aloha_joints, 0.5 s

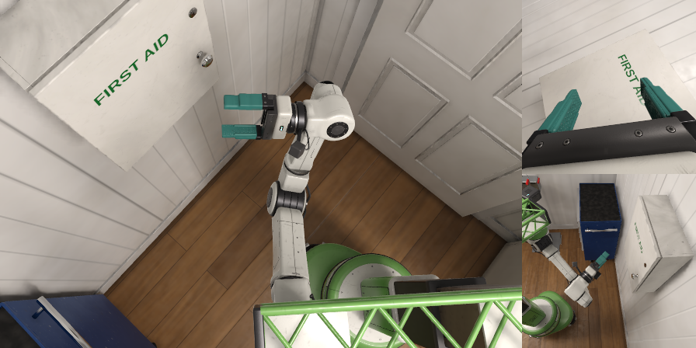R joints 91 54 15 100 -84 98 -104, 441 -437 1504, 99 -2 13, -13 -20 97, 94. Torso joints 569. Camera 393 -108 2309, -1 -25 -97, -100 6 0
[1.592, 0.936, 0.266, 1.743, -1.462, 1.713, -1.808, 1.00, 0.569]

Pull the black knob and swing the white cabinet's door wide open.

[1.636, 0.860, 0.213, 1.685, -1.855, 1.543, -2.168, 1.00, 0.569]
